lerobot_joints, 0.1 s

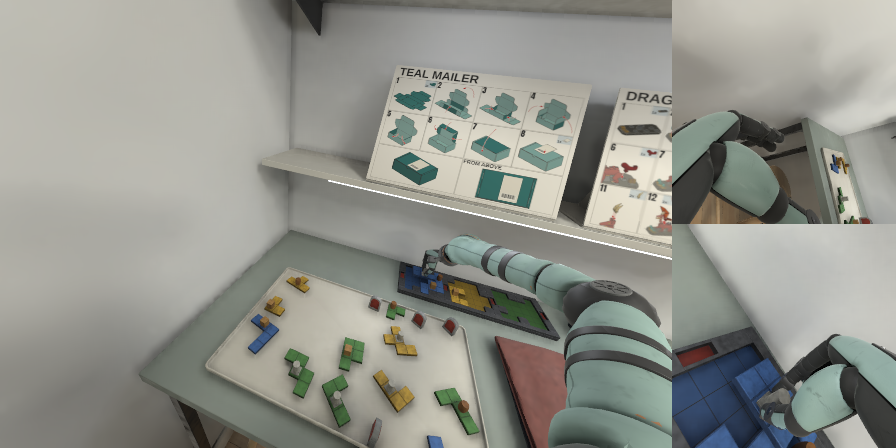R joints 31 94 -38 67 100 -39 33, 506 -683 40, 5 2 -100, 85 -53 3, 3, tips 13 28 104, 13 51 105, 6 36 56. L joints -58 9 37 137 155 -80 46, 164 295 115, 35 -92 15, -85 -24 47, 81, tips 13 10 103, 18 -89 104, 3 -90 105. Torso joints 164. Base. Head -33 18. Camera 194 -51 524, 71 -51 -49, -52 -84 12
{"right_j1.pos": 30.8, "right_j2.pos": 93.7, "right_j3.pos": -38.3, "right_j4.pos": 66.9, "right_j5.pos": 100.2, "right_j6.pos": -39.2, "right_j7.pos": 33.0, "right_grip.pos": 3, "right_thumb_x.pos": 13.5, "right_thumb_y.pos": 28.4, "right_thumb_z.pos": 104.2, "right_index_x.pos": 13.1, "right_index_y.pos": 50.5, "right_index_z.pos": 105.4, "right_middle_x.pos": 5.8, "right_middle_y.pos": 36.4, "right_middle_z.pos": 56.2, "left_j1.pos": -57.7, "left_j2.pos": 8.7, "left_j3.pos": 37.2, "left_j4.pos": 137.3, "left_j5.pos": 154.5, "left_j6.pos": -80.0, "left_j7.pos": 46.0, "left_grip.pos": 100, "left_thumb_x.pos": 12.7, "left_thumb_y.pos": 10.3, "left_thumb_z.pos": 103.3, "left_index_x.pos": 17.8, "left_index_y.pos": -89.0, "left_index_z.pos": 104.3, "left_middle_x.pos": 3.4, "left_middle_y.pos": -89.5, "left_middle_z.pos": 105.3, "t1.pos": 164.5, "forward.pos": 0.0, "left.pos": 0.0, "turn_left.pos": 0.0, "pan.pos": -32.5, "tilt.pos": 18.2}

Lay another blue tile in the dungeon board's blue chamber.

{"right_j1.pos": 31.2, "right_j2.pos": 93.6, "right_j3.pos": -38.9, "right_j4.pos": 67.3, "right_j5.pos": 98.4, "right_j6.pos": -39.5, "right_j7.pos": 35.4, "right_grip.pos": 0, "right_thumb_x.pos": 13.8, "right_thumb_y.pos": 33.7, "right_thumb_z.pos": 102.8, "right_index_x.pos": 14.0, "right_index_y.pos": 44.4, "right_index_z.pos": 103.6, "right_middle_x.pos": 5.7, "right_middle_y.pos": 36.4, "right_middle_z.pos": 56.1, "left_j1.pos": -57.7, "left_j2.pos": 8.7, "left_j3.pos": 37.1, "left_j4.pos": 137.3, "left_j5.pos": 154.5, "left_j6.pos": -80.0, "left_j7.pos": 46.0, "left_grip.pos": 100, "left_thumb_x.pos": 12.7, "left_thumb_y.pos": 10.3, "left_thumb_z.pos": 103.3, "left_index_x.pos": 17.8, "left_index_y.pos": -89.0, "left_index_z.pos": 104.3, "left_middle_x.pos": 3.4, "left_middle_y.pos": -89.5, "left_middle_z.pos": 105.3, "t1.pos": 164.5, "forward.pos": 0.0, "left.pos": 0.1, "turn_left.pos": 0.0, "pan.pos": -32.5, "tilt.pos": 18.2}
